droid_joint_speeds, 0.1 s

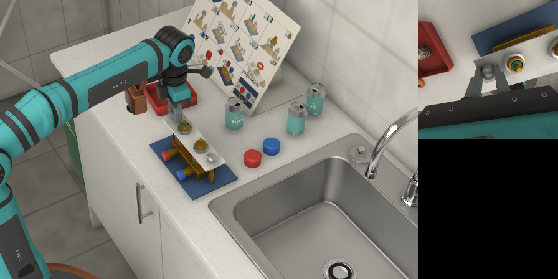R joints -35 -9 103 0 86 -160, 469 286 107, 0 0 -100, 26 -97 0, 24. Camera 318 -1035 1335, 13 70 -71, 99 -17 2

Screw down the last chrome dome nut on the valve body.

[0.00, 0.00, 0.00, 0.00, 0.00, 2.08, 1.00]
